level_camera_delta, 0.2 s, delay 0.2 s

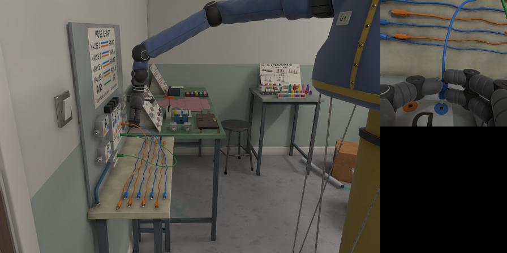R -274 470 1400, -14 99 -1, 6 0 -100, 2, tips 0 -13 159, 15 9 160, -15 13 161. Base. Camera 606, 0 32 95, 100 -1 0

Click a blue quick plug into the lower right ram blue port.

R497500500500500500499t500513492i500489494m500488494 B500500500
